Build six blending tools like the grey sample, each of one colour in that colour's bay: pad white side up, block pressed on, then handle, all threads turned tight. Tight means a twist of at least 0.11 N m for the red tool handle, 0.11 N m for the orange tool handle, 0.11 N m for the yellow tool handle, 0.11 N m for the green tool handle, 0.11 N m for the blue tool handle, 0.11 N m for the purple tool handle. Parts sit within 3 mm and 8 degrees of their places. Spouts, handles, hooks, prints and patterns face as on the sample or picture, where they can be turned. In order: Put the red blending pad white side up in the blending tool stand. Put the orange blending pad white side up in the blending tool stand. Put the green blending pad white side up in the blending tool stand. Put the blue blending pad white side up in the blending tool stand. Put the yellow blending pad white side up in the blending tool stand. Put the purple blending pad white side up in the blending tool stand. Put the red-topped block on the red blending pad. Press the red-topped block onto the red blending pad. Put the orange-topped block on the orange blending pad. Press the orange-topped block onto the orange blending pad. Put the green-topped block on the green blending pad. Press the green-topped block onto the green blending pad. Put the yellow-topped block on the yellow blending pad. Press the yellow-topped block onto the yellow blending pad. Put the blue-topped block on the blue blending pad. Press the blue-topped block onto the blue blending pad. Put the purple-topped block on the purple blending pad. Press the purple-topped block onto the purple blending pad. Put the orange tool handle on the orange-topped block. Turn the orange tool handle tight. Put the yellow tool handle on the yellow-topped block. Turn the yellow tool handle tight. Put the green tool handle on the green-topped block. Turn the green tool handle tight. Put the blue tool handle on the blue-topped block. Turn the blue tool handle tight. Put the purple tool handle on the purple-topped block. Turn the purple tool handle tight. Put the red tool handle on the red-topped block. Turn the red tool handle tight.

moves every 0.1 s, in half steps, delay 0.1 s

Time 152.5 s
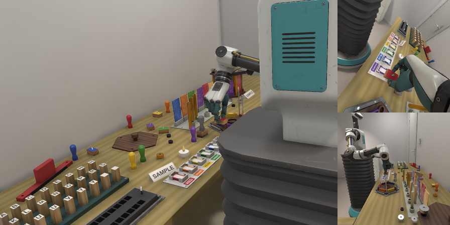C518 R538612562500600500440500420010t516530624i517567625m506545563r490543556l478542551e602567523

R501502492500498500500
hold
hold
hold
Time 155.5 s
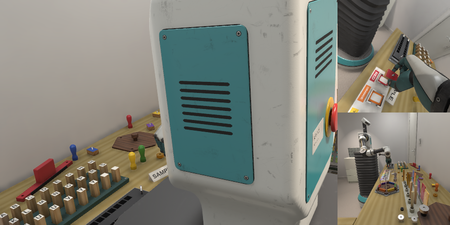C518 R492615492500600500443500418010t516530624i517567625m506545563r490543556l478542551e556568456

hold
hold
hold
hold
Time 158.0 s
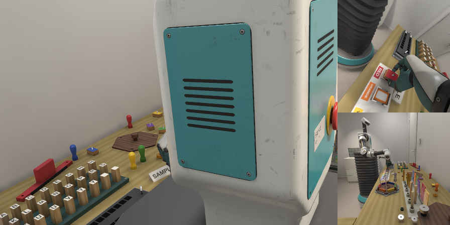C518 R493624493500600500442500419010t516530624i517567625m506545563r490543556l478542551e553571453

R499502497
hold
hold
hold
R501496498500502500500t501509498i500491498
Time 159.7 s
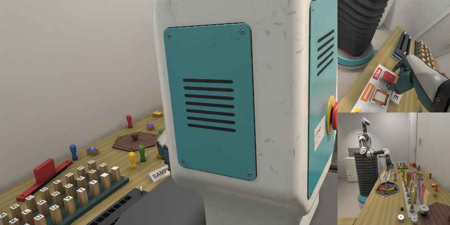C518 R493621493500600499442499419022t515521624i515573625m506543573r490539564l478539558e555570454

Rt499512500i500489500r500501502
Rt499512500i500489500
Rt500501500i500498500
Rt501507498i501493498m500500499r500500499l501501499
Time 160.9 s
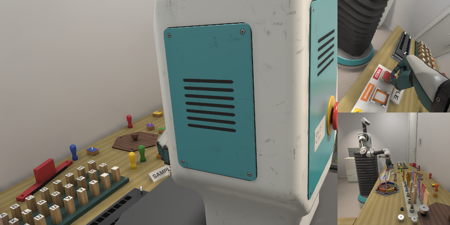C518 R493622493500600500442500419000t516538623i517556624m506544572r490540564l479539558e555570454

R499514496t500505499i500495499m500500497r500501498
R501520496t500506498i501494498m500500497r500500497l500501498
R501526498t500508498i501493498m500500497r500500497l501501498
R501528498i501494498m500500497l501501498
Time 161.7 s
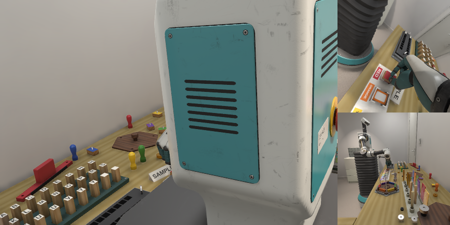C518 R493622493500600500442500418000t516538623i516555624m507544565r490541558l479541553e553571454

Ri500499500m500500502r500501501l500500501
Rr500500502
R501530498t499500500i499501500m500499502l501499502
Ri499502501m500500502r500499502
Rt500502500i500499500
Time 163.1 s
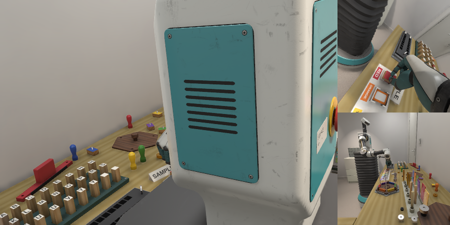C518 R493622493500600500442500418000t516538623i517555624m506544565r490541558l478541553e554571454

R499474496t501495500i500504500
R499468496
R499474496t500496501i499504501m500500502r500500502l501499502
Rt499497501i499504501r500499504l501498503
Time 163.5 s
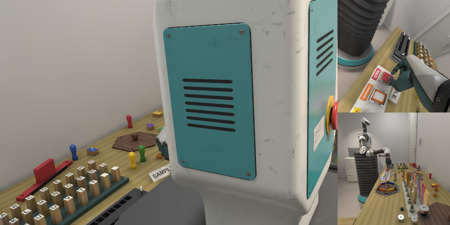C518 R493617492500600500442500419004t516533623i517559624m506544566r490541559l478541554e556568455

R501494498t499497501i499504501m500498505r500499504l500500503
Rr500500504l500500503
Ri499502501m500499504r500501503l500500502
R502496501502502501500t499493500i499507500r500500502
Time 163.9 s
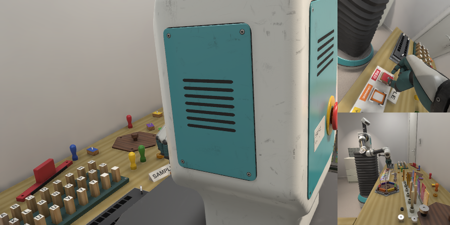C518 R493617493500600499442499419008t515530624i516564625m506542571r490541564l478540558e557568455

R510488520503516499500t500491500i500508500m500500502r500500502l500500501
R519480541501534498500i500507500m500501502l501500501
R530474564500550500500r500500501
R536472577500560500500
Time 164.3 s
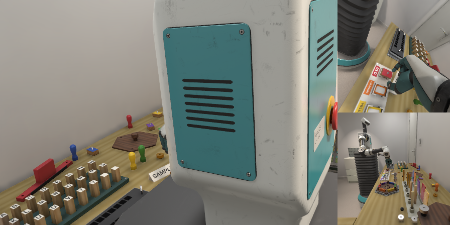C518 R497614501500600500426500433021t515522624i515572625m507543573r490540566l479540559e563562458

R540470584500564500500m500501501l500499501
R538470579500564500500
R532474566502554501500
R525478554502544501500
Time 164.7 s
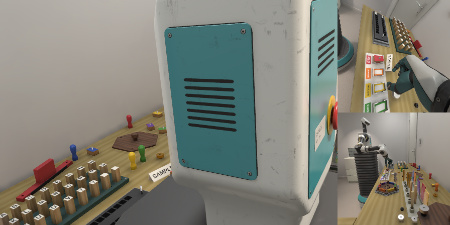C518 R504609516501600499405500467022t515521624i515572625m507544574r490540566l479539560e570553461

R513488530502524501500
R505494510
hold
hold
hold
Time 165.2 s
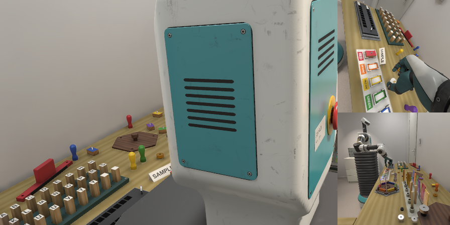C518 R507607522500600500402500482022t515521624i515572625m507544574r490540566l479539560e573549463

hold
R499498496
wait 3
B500500502
B500499508
B499499518
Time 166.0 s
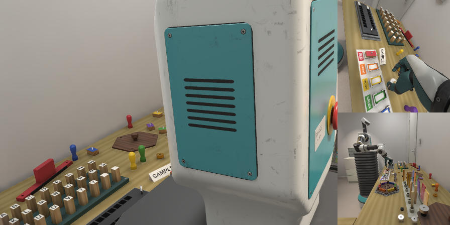C518 R505607521500600500402500481022t515521624i515572625m507544574r490540566l479539560e572549463

B499498528
B499497537
B499496545
B498495554
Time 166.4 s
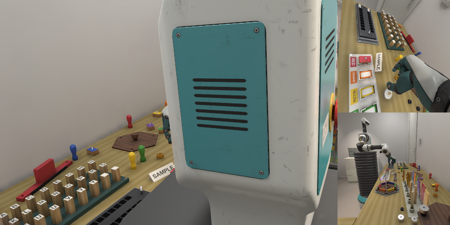C518 R489607520500600500404500471022t515521624i515572625m507544574r490540566l479539560e562549469

B498495560
B498494567
B498494572
B497493578
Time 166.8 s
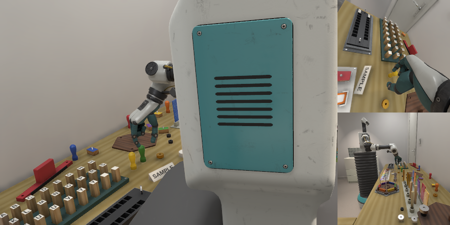C518 R460607513500600500412500453022t515521624i515572625m507544574r490540566l479539560e541549477

B497493581
B498493582
B498493584
B498493583
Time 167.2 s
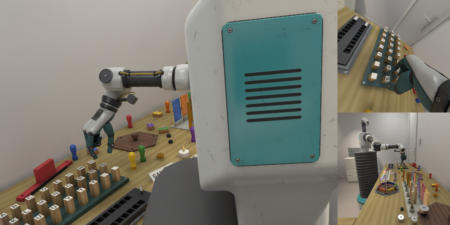C518 R426607497500600500426500433022t515521624i515572625m507544574r490540566l479539560e514549481

B497493583
B498494580
B498494576
B498494573
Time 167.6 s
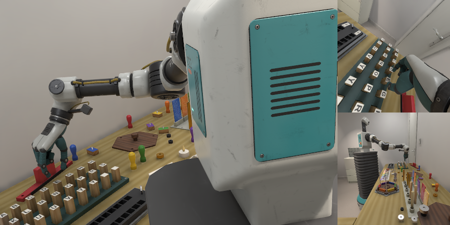C518 R398607473500600500444500417022t515521624i515572625m507544574r490540566l479539560e486549478

B498494566
B498495560
B498496553
B498496545
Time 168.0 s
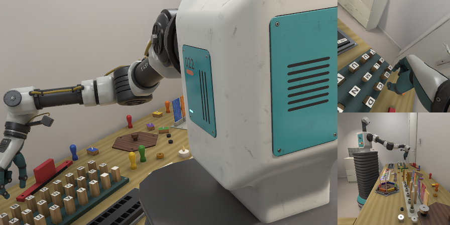C518 R380608451500600500460500409022t515521624i515572625m507544574r490540566l479539560e466549472

B499497536
B499498528
B499499518
B500499508
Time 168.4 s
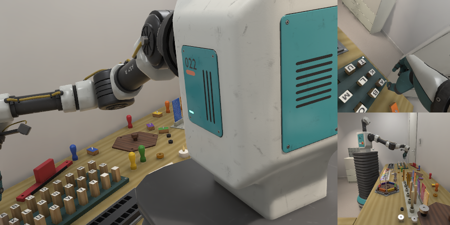C518 R374608440500600500467500406022t515521624i515572625m507544574r490540566l479539560e459549468

hold
hold
hold
R491498518500516500500
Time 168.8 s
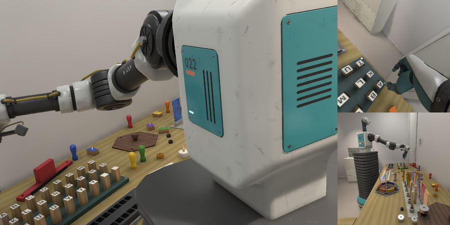C518 R373608439500600500468500405022t515521624i515572625m507544574r490540566l479539560e457549468

R480502539500534500500
R468504559500548500500
R461506569500558500500
R457508574500562500500
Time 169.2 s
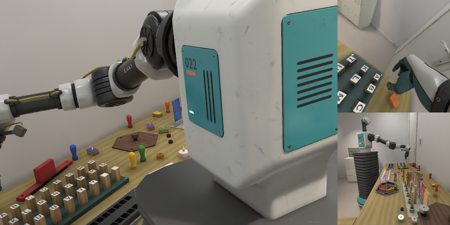C518 R367609450501600500440500420022t515521624i515572625m507544574r490540566l479539560e458547469

R457514572502564501500
R461524569502560501500
R467534558501552503500
R480538533501532503500
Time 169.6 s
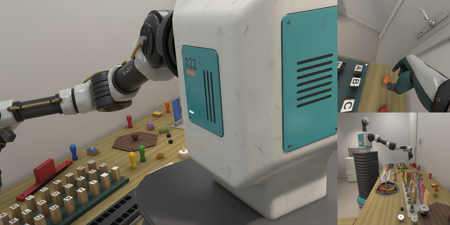C518 R358614465500600500412500452022t515521624i515572625m507544574r490540566l479539560e456551465

R494536511502512501500
R501522498
R503508497
hold
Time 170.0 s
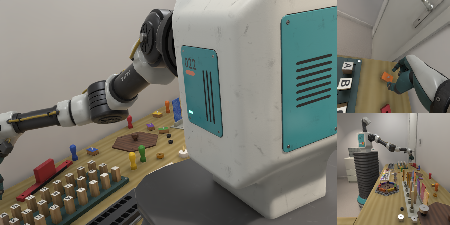C518 R357620467500600500410500457022t515521624i515572625m507544574r490540566l479539560e455555462

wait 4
R503494497
hold
hold
hold
R501512496
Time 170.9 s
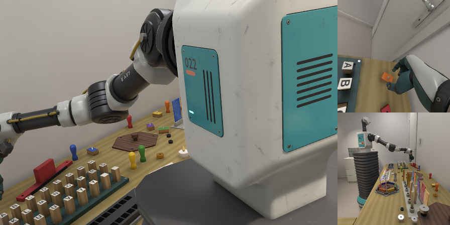C518 R357620467500600500410500457022t515521624i515572625m507544574r490540566l479539560e455555462

R499528496
R502538494
R501532496499500502500
R503518497
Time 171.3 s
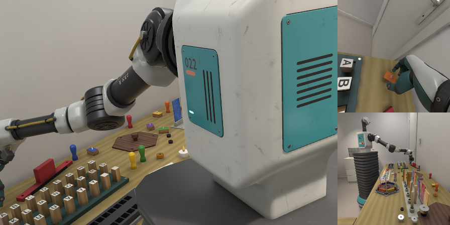C518 R356627466500600500410500457022t515521624i515572625m507544574r490540566l479539560e452559457

hold
R505496498
hold
Rt500504500i500495500
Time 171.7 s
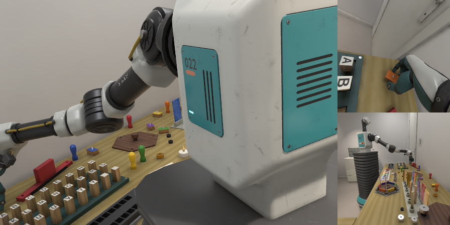C518 R357628466499600500410499456022t515521624i515572625m507544574r490540566l479539560e452559456

hold
Rt500504500i500495500
Rt500503500i500495500
Rt500503500i500495500
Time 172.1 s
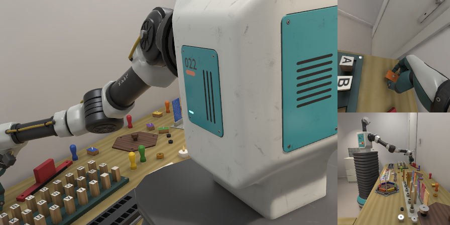C518 R356628466499600500410499456015t515526624i515567626m507544574r490540566l479539560e452559456

Ri500494500
Rt500503499i501495498
Rt501511497i502488496m500500497r500500497l501501498
Rt502519495i503482494l501500497
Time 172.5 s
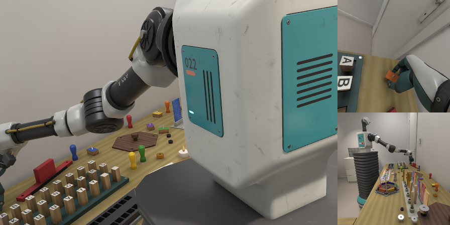C518 R357628466499600500410499456013t515526624i516564625m507544574r490540565l479539559e452559456

Rt501520494i502483494m500500497r500500497l501500497
Rt501520494i502482494m500500497r500500497l501500497
Rm500500497r500500497
Rm500500497r500500497l500500498
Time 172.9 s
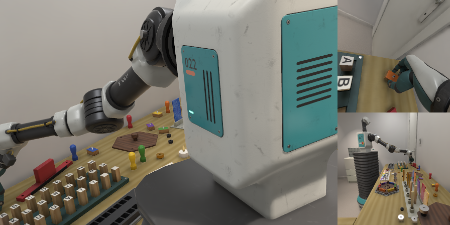C518 R357628466499600500410499457012t515527624i515564625m507544570r490540561l479539555e452559456

Rm500500497r500500497l500500498
hold
R503492499m500500497r500501497l500501498
R503474499
R506452496m500500497l500501498
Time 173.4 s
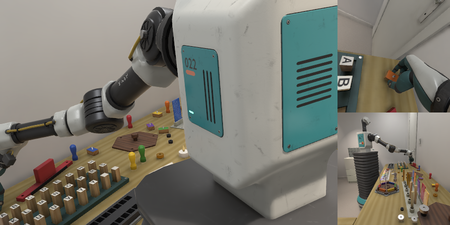C518 R356627466499600500410499457012t515527624i515564625m507544565r490541557l479540552e453559457

R515434476500496500500
R527424454500492500500m500501498r499501499l500501499
R536430434500490500500
R543440422500488500500
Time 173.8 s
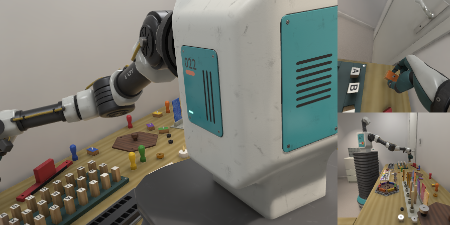C518 R361613458499600500412499452012t515527624i515564625m507545563r490542556l478541551e461549470

R545458414500488500500r500502499
R546470408498486499500
R549480405498486499500
R549482405498486499500
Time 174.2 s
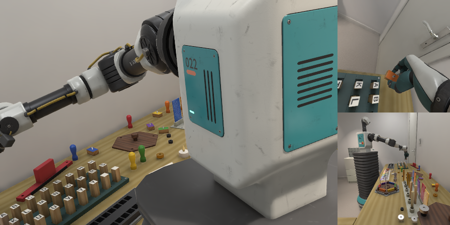C518 R370607440499600500417499444012t515527624i515564625m507545563r490543556l478541551e463536477

R549484405498486499500
R547484411500486500500
R540488423500488500500
R533488437500490500500
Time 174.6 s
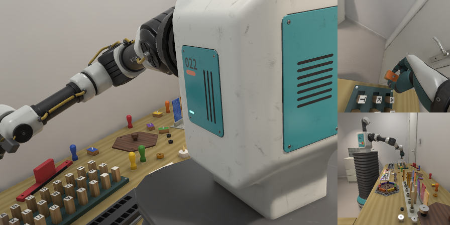C518 R379604421499600500423500436012t515527624i515564625m507545563r490543556l478541551e465537477

R517492464
R507496486
R501498496498500499500
hold
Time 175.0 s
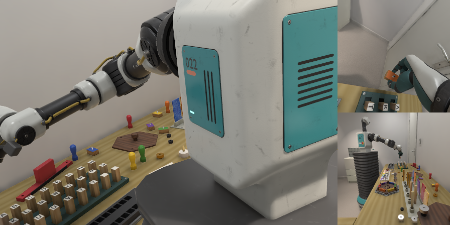C518 R381604417499600500424499435012t515527624i515564625m507545563r490543556l478541551e466541476

hold
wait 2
R500498500
hold
hold
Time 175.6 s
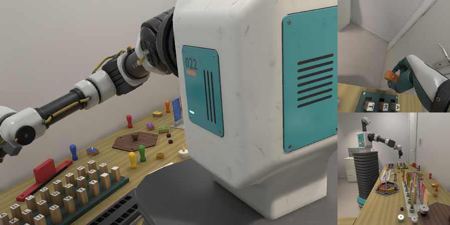C518 R381604417499600499424499435012t515527624i515564625m507545563r490543556l478541551e466541476

hold
B499500500
B497498500
B494497500
B491495500
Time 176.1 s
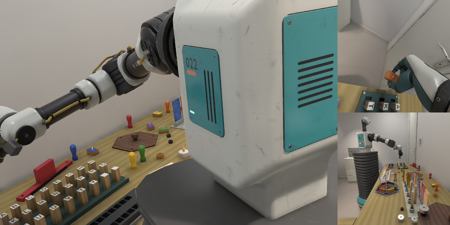C518 R382604418500600500424499435012t515527624i515564625m507545563r490543556l478541551e467541478

B487493500
R503496499 B483491500
B480490500
B478488500
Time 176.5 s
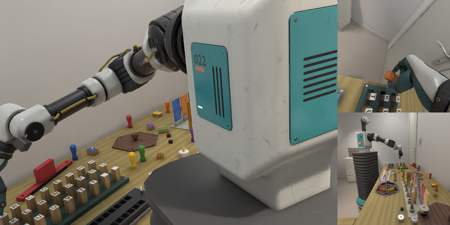C518 R386604424500600499424499435012t515527624i515564625m507545563r490543556l478541551e471541483

B475486500
B472485499
B469484499
B467482500
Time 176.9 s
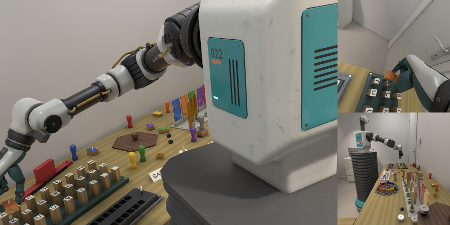C518 R394604435500600499424499435012t515527624i515564625m507545563r490543556l478541551e479541494

B464481500
B462480499
B460479499
B459478500
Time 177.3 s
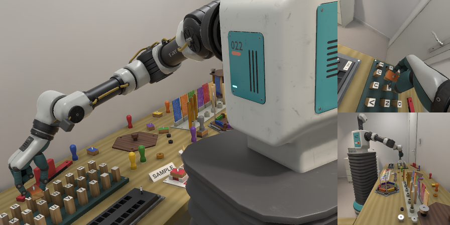C518 R404604450500600499424499435012t515527624i515564625m507545563r490543556l478541551e490541509

B457477500
B455476499
B454476499
B454475500
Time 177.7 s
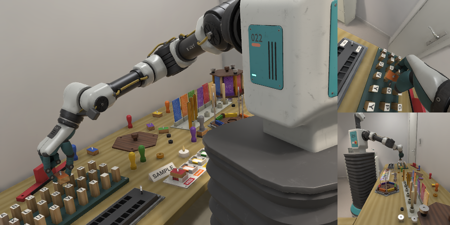C518 R417604467500600499424499435012t515527624i515564625m507545563r490543556l478541551e502541526

B452474500
B452475499
B452475499
B452475500
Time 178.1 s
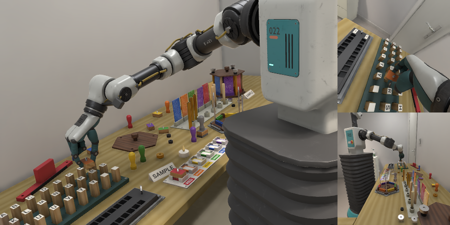C518 R429604484500600499424499435012t515527624i515564625m507545563r490543556l478541551e512541540

B452474500
B453474499
B453474499
B453476499
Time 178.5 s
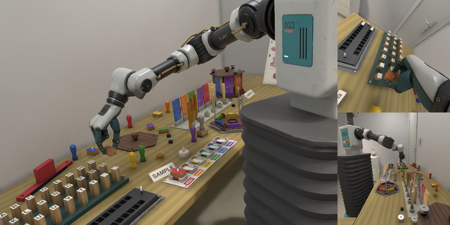C518 R444604505499600499424499435012t515527624i515564625m507545563r490543556l478541551e529541563

B455476500
B457477500
B458478500
B460479499
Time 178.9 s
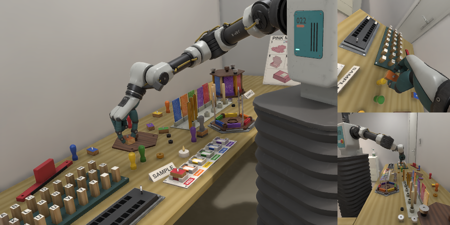C518 R457604522499600499424499435012t515527624i515564625m507545563r490543556l478541551e542541580

B462480499
B464481499
B466482500
B469483500
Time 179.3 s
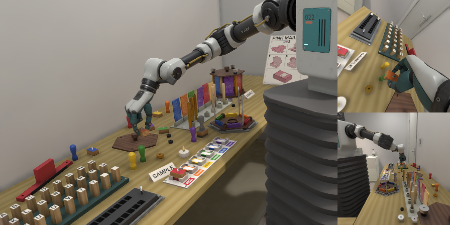C518 R467604536499600499424499435012t515527624i515564625m507545563r490543556l478541551e553541595

B472485500
B475487500
B478488500
B480490500
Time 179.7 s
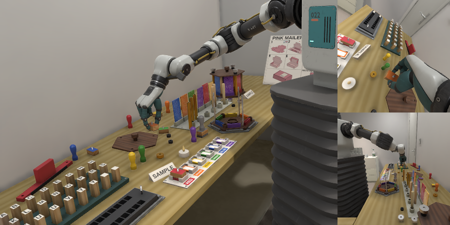C518 R475604546499600499424499435012t515527624i515564625m507545563r490543556l478541551e560542605

B484491499
B487493499
B490495500
B493497500
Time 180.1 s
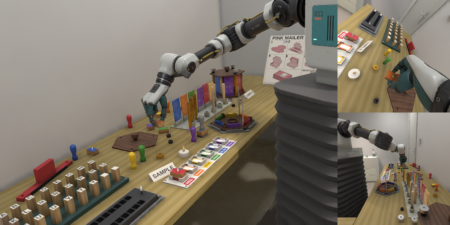C518 R479604552499600499424499435012t515527624i515564625m507545563r490543556l478541551e564541610

hold
hold
hold
R485500482
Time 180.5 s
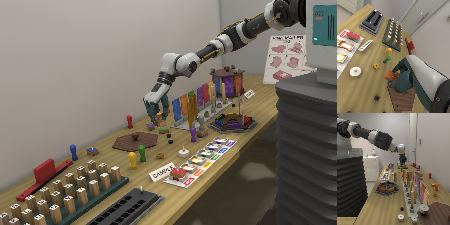C518 R479604553499600499424499436012t515527624i515564625m507545563r490543556l478541551e565542611

R474500465500498500500
R468502448500496500500
R460502435502494501500
R455504418502492501500
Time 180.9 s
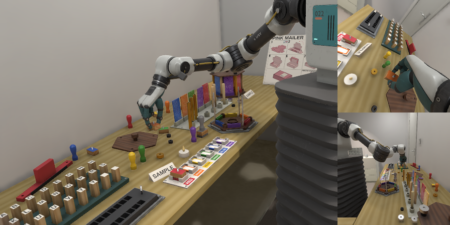C518 R474605546500600499425499434012t515527624i515564625m507545563r490543556l478541551e564561599

R457506402500490500500
R464508392500488500500
R491510388502488501500t503519495
R523510394502486501500
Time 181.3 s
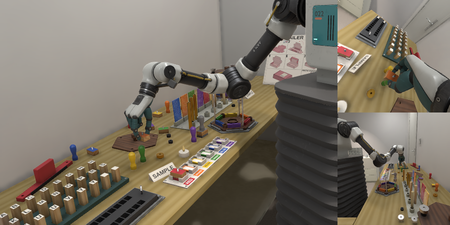C518 R465607522500600500431500428012t515527624i515564625m507545563r490543556l478541551e554581562

R559510411500486500500
R587508434500486500500
R605510457500488500500
R611512469500490500500
